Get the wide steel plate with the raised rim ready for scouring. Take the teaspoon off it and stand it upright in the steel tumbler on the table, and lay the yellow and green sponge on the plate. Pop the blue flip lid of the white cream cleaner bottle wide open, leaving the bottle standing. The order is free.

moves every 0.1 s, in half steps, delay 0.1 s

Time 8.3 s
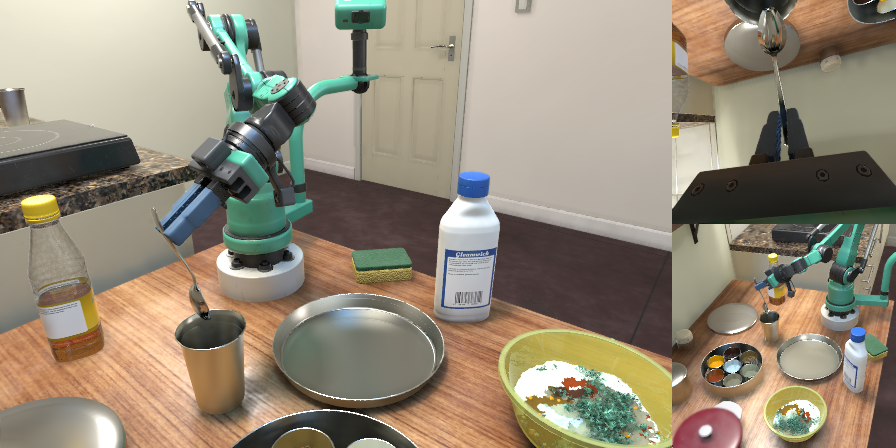C523 R457545350440556443569500428007

R502574499
R502582499
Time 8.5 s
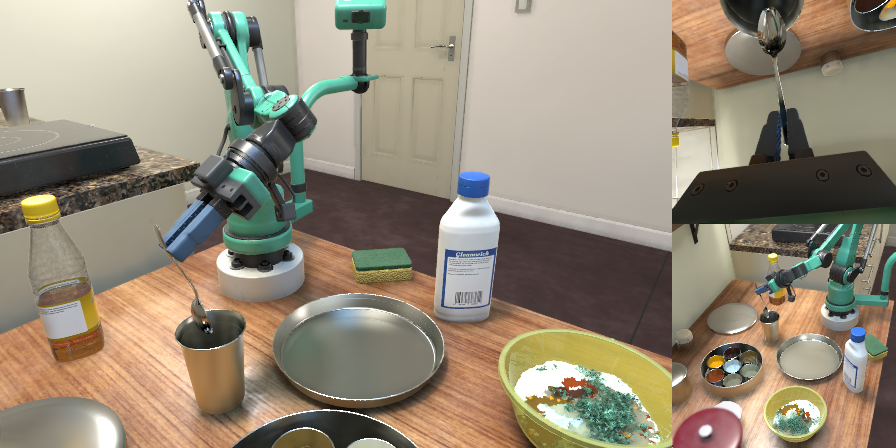C523 R457552350440555442569500428007

R500580500
R499566503
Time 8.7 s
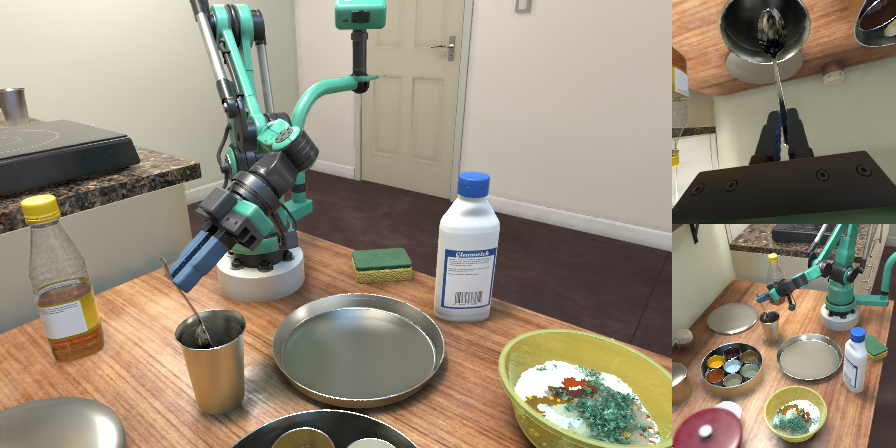C523 R457559350440555442569500428007

R499550503
R501532502
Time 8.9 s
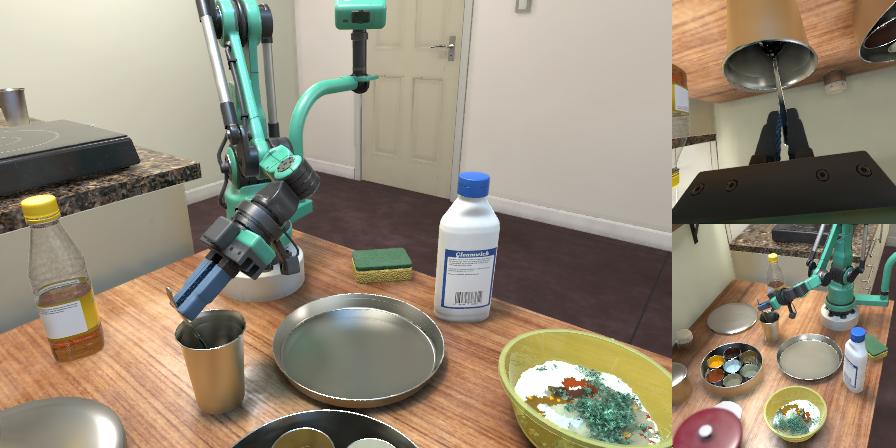C523 R457567350440555442569500428007

R500518500500500500510
R500508500
